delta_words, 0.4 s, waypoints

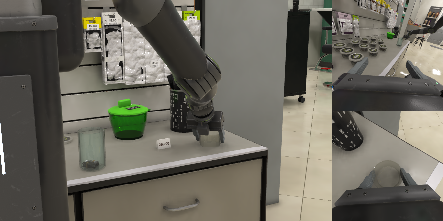R 140 427 1421, 22 77 60, 94 0 -34, 72. L -727 293 834, 61 17 78, 79 -11 -60, 110. Camera 450, 0 23 97, 100 1 0

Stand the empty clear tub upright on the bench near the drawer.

R down 2 near 1 tipaway 0 open 16 L left 1 down 1
